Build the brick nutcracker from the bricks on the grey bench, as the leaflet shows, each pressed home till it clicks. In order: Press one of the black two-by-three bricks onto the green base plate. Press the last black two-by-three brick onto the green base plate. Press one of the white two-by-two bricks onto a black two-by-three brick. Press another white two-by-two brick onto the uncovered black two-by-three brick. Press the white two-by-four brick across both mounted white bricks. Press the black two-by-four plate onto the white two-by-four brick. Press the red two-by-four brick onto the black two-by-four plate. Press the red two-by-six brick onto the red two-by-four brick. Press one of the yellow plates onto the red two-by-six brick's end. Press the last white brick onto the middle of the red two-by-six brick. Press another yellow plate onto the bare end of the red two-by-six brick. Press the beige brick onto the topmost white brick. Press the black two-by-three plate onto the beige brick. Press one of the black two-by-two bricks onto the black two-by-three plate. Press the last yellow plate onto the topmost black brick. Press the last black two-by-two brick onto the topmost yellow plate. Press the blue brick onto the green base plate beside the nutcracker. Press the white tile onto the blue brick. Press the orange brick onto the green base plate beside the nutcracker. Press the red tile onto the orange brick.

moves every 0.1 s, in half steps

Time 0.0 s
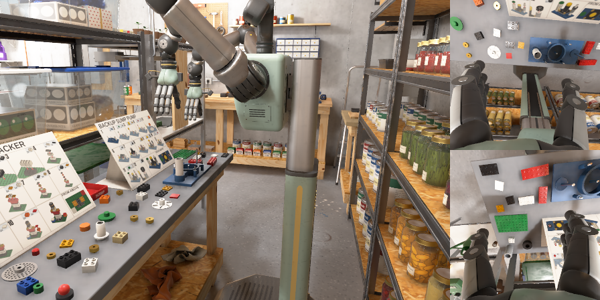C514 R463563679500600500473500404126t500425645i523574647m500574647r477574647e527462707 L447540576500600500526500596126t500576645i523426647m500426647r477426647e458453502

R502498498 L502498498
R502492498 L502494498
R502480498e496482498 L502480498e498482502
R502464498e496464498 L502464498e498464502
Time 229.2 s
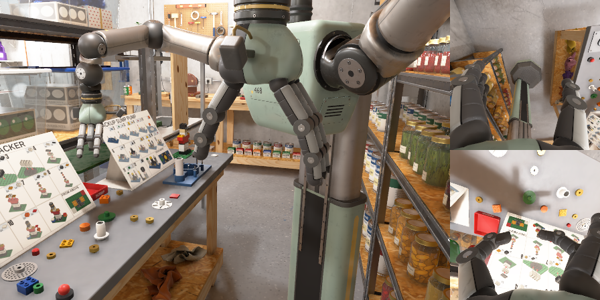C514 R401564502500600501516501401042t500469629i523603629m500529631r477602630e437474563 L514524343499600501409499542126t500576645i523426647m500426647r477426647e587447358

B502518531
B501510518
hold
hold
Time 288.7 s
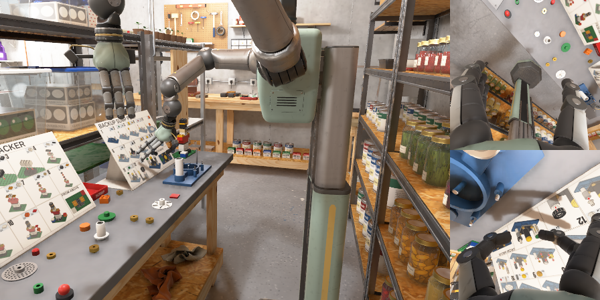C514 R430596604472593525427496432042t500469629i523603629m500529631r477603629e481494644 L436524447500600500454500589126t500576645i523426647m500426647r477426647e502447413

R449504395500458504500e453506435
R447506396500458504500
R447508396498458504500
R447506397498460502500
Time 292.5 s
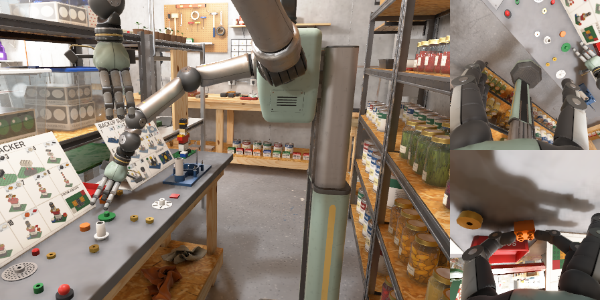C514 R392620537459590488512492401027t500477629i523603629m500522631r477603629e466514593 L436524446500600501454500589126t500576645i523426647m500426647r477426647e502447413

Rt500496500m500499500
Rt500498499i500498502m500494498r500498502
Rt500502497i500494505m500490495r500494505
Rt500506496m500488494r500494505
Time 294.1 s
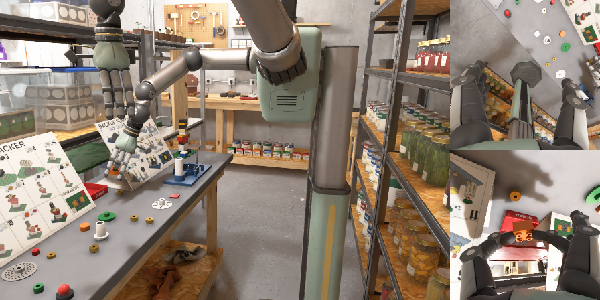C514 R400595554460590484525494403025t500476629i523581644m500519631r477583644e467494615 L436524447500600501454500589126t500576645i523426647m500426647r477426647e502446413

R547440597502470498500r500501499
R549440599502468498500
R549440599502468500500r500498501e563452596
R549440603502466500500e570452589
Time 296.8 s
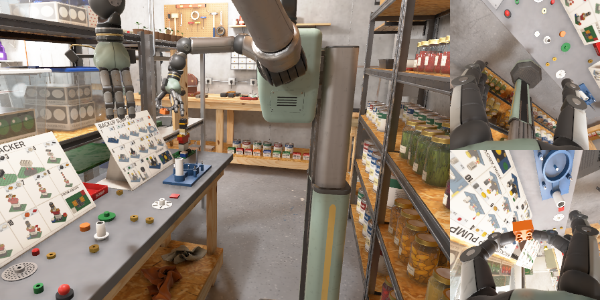C514 R434550628479590463587500451025t500476629i523580645m500519631r477578645e522476672 L436524447500600500454500589126t500576645i523426647m500426647r477426647e502447413

B500498501
B499490504
B497479508
B496468512
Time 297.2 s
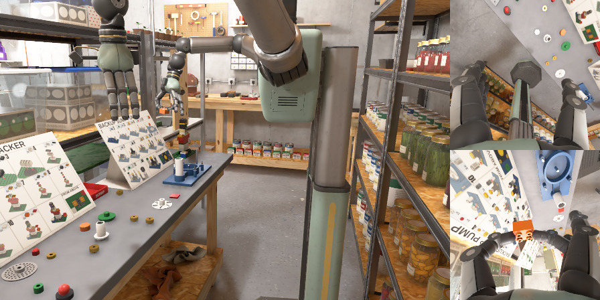C514 R433550631480591463588500453025t500476629i523580645m500519631r477578645e521476676 L439524449500600501453499588126t500576645i523426647m500426647r477426647e505447416

B495459515
B494451518
B493444520
B493440522
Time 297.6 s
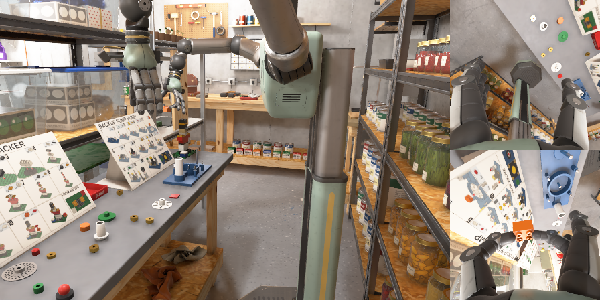C514 R433550647482590461590500457025t500476629i523580645m500519631r477578645e519476694 L449524466500600500448500585126t500576645i523426647m500426647r477426647e515447434

B493437524
B493437524
B493437524
B493441523
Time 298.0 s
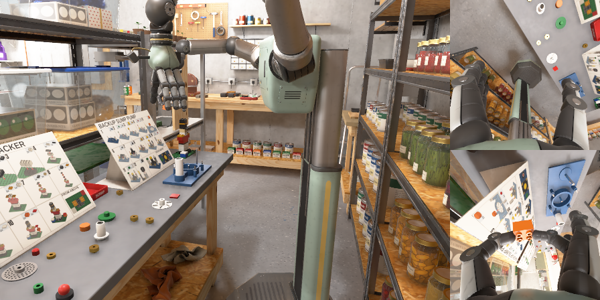C514 R430550664485590460593500464025t500476629i523580645m500519631r477578645e512476717 L460523485500600500442500581126t500576645i523426647m500426647r477426647e528447458

B494446520
B494452518
B495461515
B496470511
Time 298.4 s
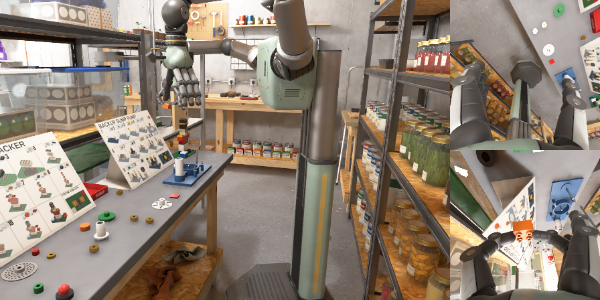C514 R428551676487590459595500469025t500476629i523580645m500519631r477578645e506476735 L466523499500600500438500578126t500576645i523426647m500426647r477426647e537447478

B498480507
B499491504
hold
hold
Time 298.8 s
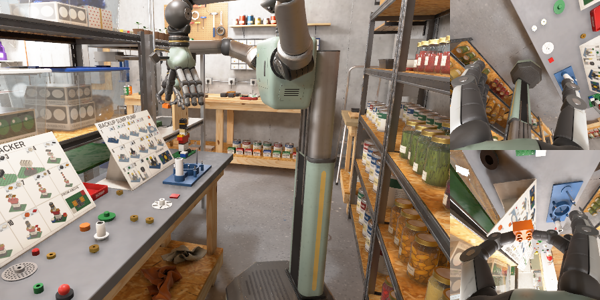C514 R427551679488590459595500470025t500476629i523580645m500519631r477578645e504476740 L467524502500600500437500577126t500576645i523426647m500426647r477426647e539447482

hold
hold
hold
hold
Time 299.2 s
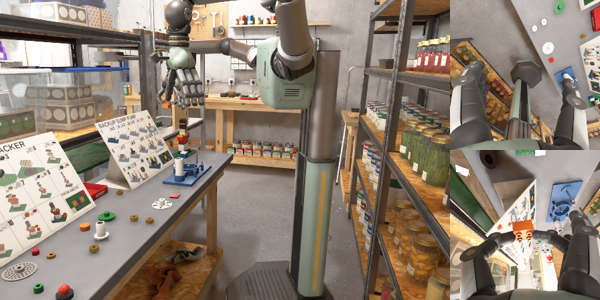C514 R427550679488590459595500470025t500476629i523580645m500519631r477578645e505476740 L468524502500600500437500577126t500576645i523426647m500426647r477426647e539447482

hold
hold
R505504512500498500500
R508512528500496500500
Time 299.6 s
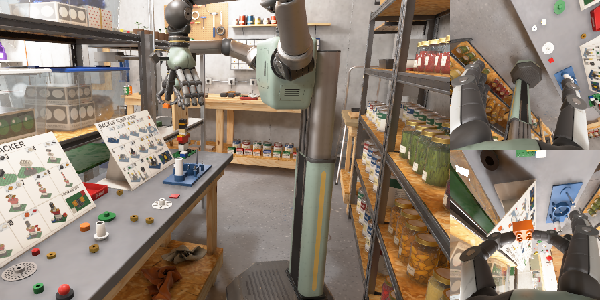C514 R428551681488591459596500471025t500476629i523580645m500519631r477578645e505476740 L468524502500600500437500577126t500576645i523426647m500426647r477426647e539447482

R509520545500494498500e505526510
R512528559500494498500e507526510
R515536577500492498500e513518511
R516540587500490498500e513510509
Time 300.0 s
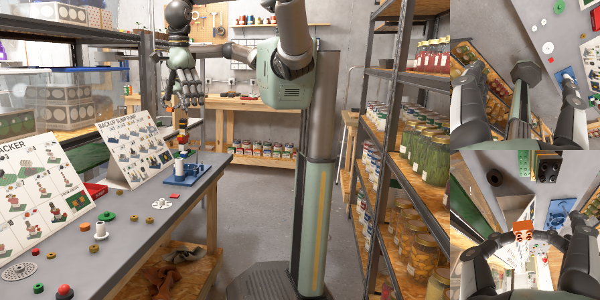C514 R430558695492591458597498477025t500476629i523580645m500519631r477578645e508481743 L468524502500600500437500577126t500576645i523426647m500426647r477426647e539447482

R521546597500492496500e506514506
R523550601500494496500e504520506
R529560596500496496500e502532506
R534572588500500496500
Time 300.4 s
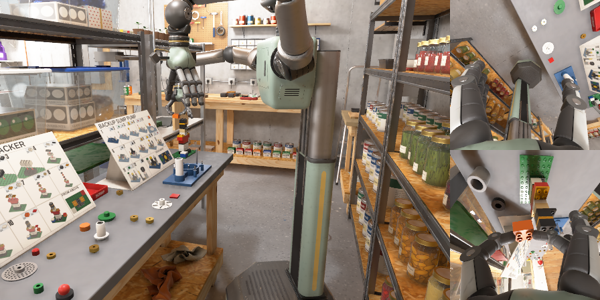C514 R434569715496590457598495481025t500476629i523580645m500519631r477578645e510486745 L468524502500600500437500577126t500576645i523426647m500426647r477426647e539447482

R535584570502504496500
R532592552502510498500
R528594530502512498500e508544505
R525588514500512500500
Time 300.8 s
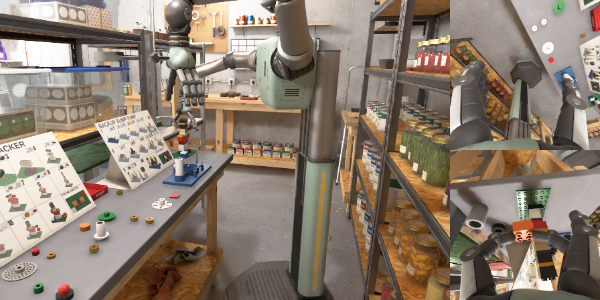C514 R441592727496590458596492474025t500476629i523580645m500519631r477578645e512494747 L468524502500600500437500577126t500576645i523426647m500426647r477426647e539447482

R520580501500512500500
R513568491500510502500
R507554489t500507498m500487492
R505540492502504500500
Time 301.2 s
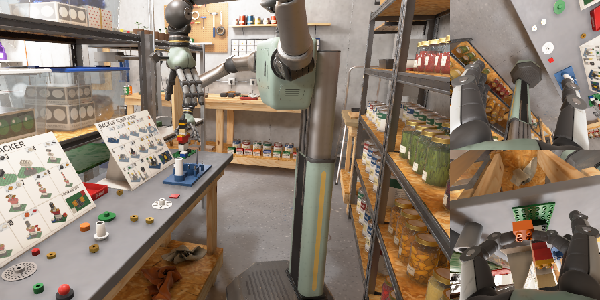C514 R443606726493590458595493469025t500475629i523580645m500518630r477578645e513500747 L468523502500600500437500577126t500576645i523426647m500426647r477426647e539447482

R502528494
R502518496
R502508500t500507497i500499500m500489494
R502502500t500504498m500493496
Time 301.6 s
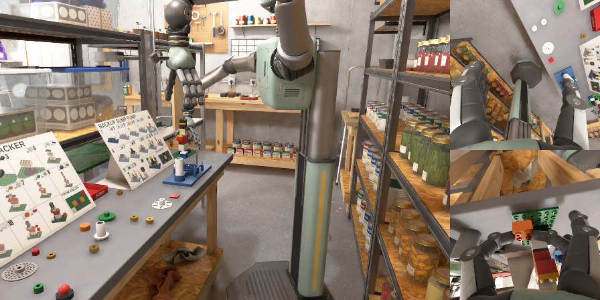C514 R443610726493591458594492468025t500475630i523579645m500518630r477578645e512501746 L467524502500600500437500578126t500576645i523426647m500426647r477426647e539447482

Rm500494497
Rr500501500
R502498498t500503499i500501499
Rm500494497r500502499
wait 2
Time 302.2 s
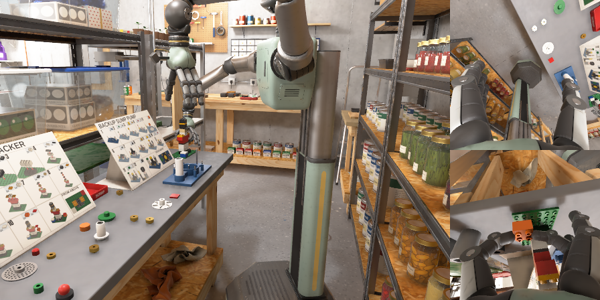C514 R443611726493591458594492468026t500475630i523579644m500518630r477580644e512501746 L468524502500600500437500577126t500576645i523426647m500426647r477426647e539447482

hold
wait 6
R498504496504494498500t500505498m500492497
R493510492508492495500i500500501m500492496r500499501
R493518486506494496500t500506498i500499501m500491496r500498501
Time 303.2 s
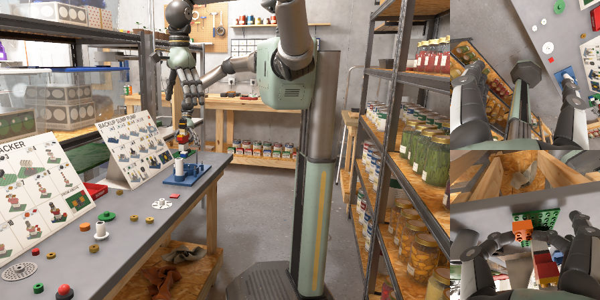C514 R443611725495591460595492470026t500475629i523579644m500518630r477580644e508502744 L468523502500600500437500577126t500576645i523426647m500426647r477426647e539447482

R495522486
R499516490
R502506496
R502502500
